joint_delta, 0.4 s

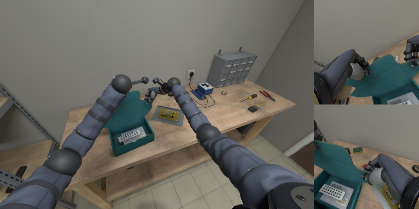R joints 53 14 -18 59 54 -70 10, 717 -125 204, -11 56 -82, 99 17 -1, 0, tips 16 39 124, 21 52 125, 4 52 125, -13 51 122, -28 51 110. L joints 60 -1 -45 80 -2 -90 50, 691 6 302, 30 5 -95, -94 -16 -30, 0, tips 15 -39 124, 20 -52 125, 4 -52 125, -13 -53 123, -28 -56 109. Torso joints 839. Base. Camera 132 -24 680, 73 -21 -64, -28 -96 0

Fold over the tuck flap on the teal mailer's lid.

R500500500499500500500500t502519493i499492496m501495498r501495498l500500500 L490506490518482509510500t503478491i500511495m501505498r501505498l500502499 B500500500
